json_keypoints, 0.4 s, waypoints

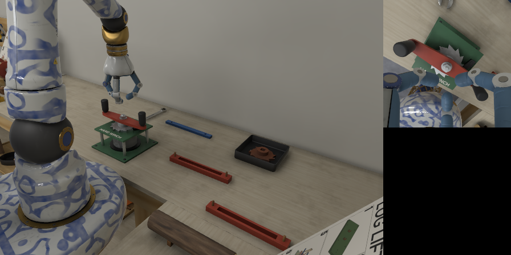R 365 206 168, 2 2 -100, 26 -97 -1, 27, tips 0 -22 132, 18 11 132, -19 11 133. Base. Camera -86 -556 517, 63 63 -46, 71 -70 3
{"arm": {"points": [362.3, 204.4, 287.5, 358.6, 229.2, 167.8, 371.0, 183.5, 167.3], "thumb": [0.0, -21.8, 132.2], "index": [18.2, 10.7, 132.4], "middle": [-19.1, 11.1, 133.1]}, "base": [0.0, 0.0, 0.000]}

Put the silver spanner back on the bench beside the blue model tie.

{"arm": {"points": [362.2, 204.6, 301.3, 358.2, 229.2, 181.6, 370.6, 183.2, 181.2], "thumb": [0.0, -22.0, 132.3], "index": [18.3, 10.9, 132.1], "middle": [-19.4, 10.7, 133.0]}, "base": [0.1, 0.0, 0.000]}
